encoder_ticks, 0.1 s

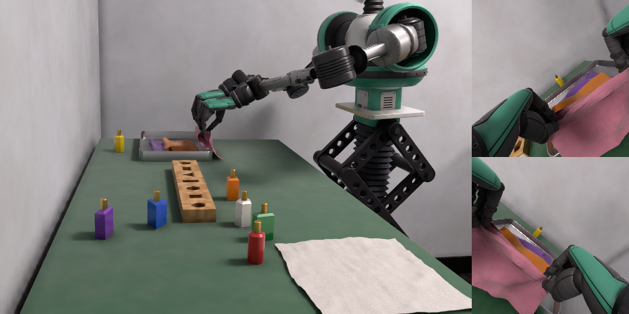R joints 25 45 -34 109 16 -50 42, 567 -197 91, 33 7 -94, 94 10 33, 0, tips 15 33 124, 21 48 125, 3 47 125, -13 47 122, -28 49 109. L joints 77 27 -98 97 12 -61 90, 575 -8 95, 35 -8 -93, -93 11 -36, 0, tips 16 -34 124, 21 -47 124, 4 -44 122, -13 -47 122, -28 -49 109. Torso joints 288. Base. Camera 777 1437 370, -21 -95 -24, -98 20 5
2336,2563,1660,3286,2233,1479,2525,0,15,33,124,21,48,125,3,47,125,-13,47,122,-28,49,109,2926,2359,937,3154,2183,1352,3074,0,16,-34,124,21,-47,124,4,-44,122,-13,-47,122,-28,-49,109,288,0,0,2048

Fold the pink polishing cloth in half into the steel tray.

2356,2539,1650,3238,2229,1504,2512,0,20,70,106,18,26,114,5,37,119,-13,47,122,-28,49,109,2924,2344,933,3107,2177,1386,3069,0,20,-72,104,18,-26,114,5,-41,120,-13,-47,122,-28,-50,109,289,0,0,2048
